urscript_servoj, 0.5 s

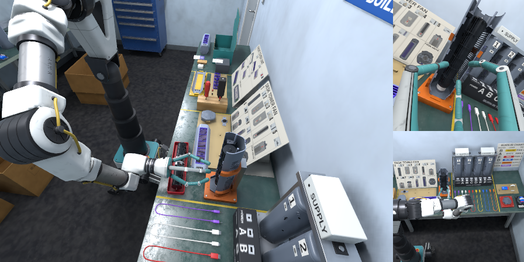R joints 46 63 -122 85 -73 -78 -108, 525 -385 148, 100 3 0, 3 -100 0, 56, tips 0 -34 199, 30 17 199, -29 17 200. Torso joints 480. Base. Camera 500 -735 754, -5 67 -74, 99 12 4
servoj([0.8005, 1.0972, -2.1210, 1.4787, -1.2805, -1.3555, -1.8892])
rq_move(174)
set_thumb([0.000, -0.034, 0.199])
set_index([0.030, 0.017, 0.199])
set_middle([-0.029, 0.017, 0.200])
set_torso([0.480])
set_base([0.000, 0.000, 0.0000])

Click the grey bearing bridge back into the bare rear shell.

servoj([0.8038, 1.1219, -2.0881, 1.7959, -1.0154, -1.3622, -2.0749])
set_thumb([0.000, -0.034, 0.200])
set_middle([-0.030, 0.017, 0.200])
set_base([0.000, 0.000, 0.0004])
